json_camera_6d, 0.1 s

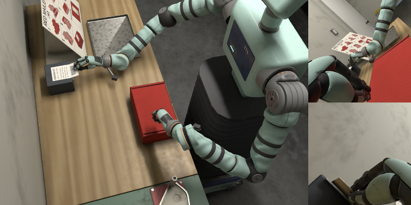R -339 -150 1408, -90 40 18, -35 -39 -85, 0, tips 12 34 106, 18 45 106, 3 45 106. L 15 64 1241, -32 20 93, 54 84 1, 0, tips 12 -34 104, 18 -40 105, 3 -40 105. Base. Camera 1216, 6 -53 -85
{"right": {"position": [-0.339, -0.150, 1.408], "rotation": [0.272, 0.826, -0.494, -0.347, -0.395, -0.851], "gripper": 0.000, "thumb": [0.012, 0.034, 0.106], "index": [0.018, 0.045, 0.106], "middle": [0.003, 0.045, 0.106]}, "left": {"position": [0.015, 0.064, 1.241], "rotation": [0.779, -0.504, 0.372, 0.541, 0.841, 0.006], "gripper": 0.000, "thumb": [0.012, -0.034, 0.104], "index": [0.018, -0.040, 0.105], "middle": [0.003, -0.040, 0.105]}, "base": [0.000, 0.000, 0.000]}

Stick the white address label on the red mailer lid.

{"right": {"position": [-0.337, -0.161, 1.392], "rotation": [0.273, 0.826, -0.494, -0.345, -0.395, -0.851], "gripper": 0.000, "thumb": [0.015, 0.054, 0.096], "index": [0.017, 0.034, 0.100], "middle": [0.004, 0.039, 0.102]}, "left": {"position": [0.014, 0.064, 1.241], "rotation": [0.779, -0.505, 0.372, 0.542, 0.841, 0.006], "gripper": 0.001, "thumb": [0.012, -0.037, 0.103], "index": [0.018, -0.040, 0.104], "middle": [0.003, -0.040, 0.104]}, "base": [0.000, 0.000, 0.000]}
